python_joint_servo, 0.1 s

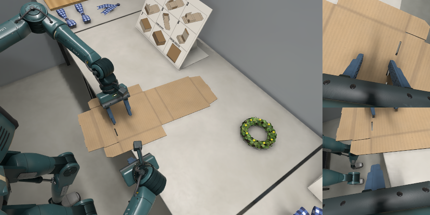R joints 53 65 -65 103 -66 63 -68, 422 -201 864, -3 69 -72, 100 3 0, 0. L joints 97 23 -112 92 -72 47 -27, 473 -11 868, 1 -43 -90, -100 -3 0, 60. Torso joints 354. Base. Camera 338 -531 1616, 31 51 -80, 86 -52 1
right.servo_j([0.931, 1.135, -1.139, 1.798, -1.154, 1.108, -1.188])
right.gripper.move(0.000)
left.servo_j([1.689, 0.396, -1.962, 1.608, -1.256, 0.818, -0.479])
left.gripper.move(0.060)
torso.move(0.354)
base.move(0.000, 0.000, 0.000)

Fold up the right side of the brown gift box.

right.servo_j([0.914, 1.128, -1.138, 1.786, -1.143, 1.095, -1.211])
left.servo_j([1.684, 0.394, -1.964, 1.605, -1.255, 0.820, -0.480])
